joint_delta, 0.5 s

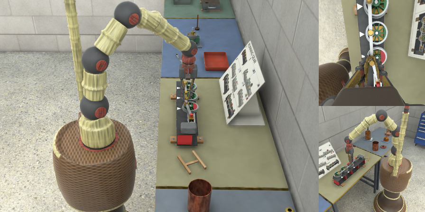R joints -26 8 28 98 1 47 -55, 501 235 172, -1 1 -100, 99 -16 -1, 18. Torso joints 234. Base. Camera 135 -1421 1345, 11 80 -59, 99 -14 -1

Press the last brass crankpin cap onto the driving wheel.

R500520469520499491500489 B500500500
